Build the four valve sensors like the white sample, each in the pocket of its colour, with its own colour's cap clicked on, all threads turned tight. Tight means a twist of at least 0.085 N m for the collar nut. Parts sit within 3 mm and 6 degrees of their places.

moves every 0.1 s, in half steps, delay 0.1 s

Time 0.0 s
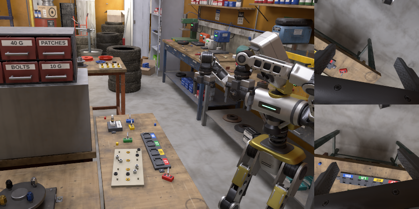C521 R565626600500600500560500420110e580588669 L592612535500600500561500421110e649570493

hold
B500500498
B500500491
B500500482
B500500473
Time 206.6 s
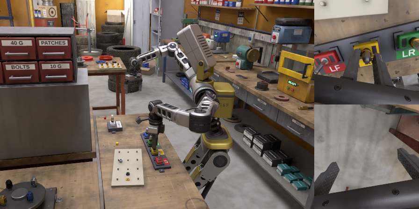C521 R462661714500600500424500435110e530585730 L501678554500600500523500597024e544615497

L500500500500396500500
L500500500500394500500
L500500500499394498500e498496501
L500500500499394498500
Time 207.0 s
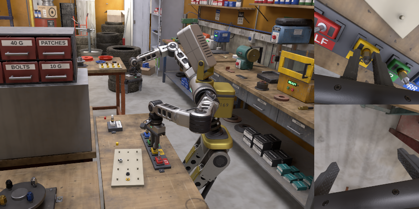C521 R462661714500600500424500435110e530585730 L501678554500600500446500584024e544615497

L498500501500394500500
L500500500500420500500
L500500500500462500500
hold
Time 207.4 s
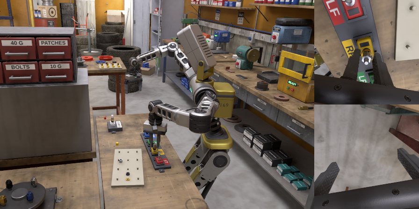C521 R462661714500600500424500435110e530585730 L500678554500600500403500524024e544615497

hold
L500500500500500500476
hold
hold
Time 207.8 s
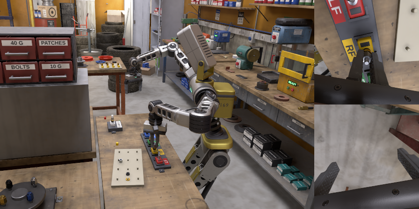C521 R462661714500600500424500435110e530585730 L500678554500600500402500522013e544615497

hold
L500500500500510500500
L500502500500526500500
L500502500500550500500e500494500
L500502500500582500500
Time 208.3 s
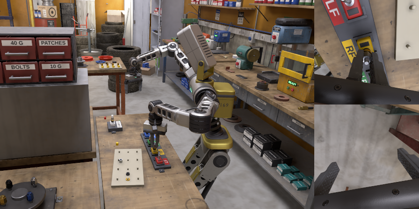C521 R462661714500600500424500435110e530585730 L500678554500600500404500527013e544615497

L500502500500602500500
L500502500500608500500
L500502500500610500500e498498501
L500502500500610500500
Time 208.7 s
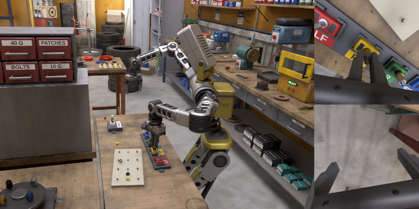C521 R462661714500600500424500435110e530585730 L500678554500600500448500585013e544615497

L500502500500608500500
L500502500500608500500
L500502500500610500500e503498496
L500500500500610500500
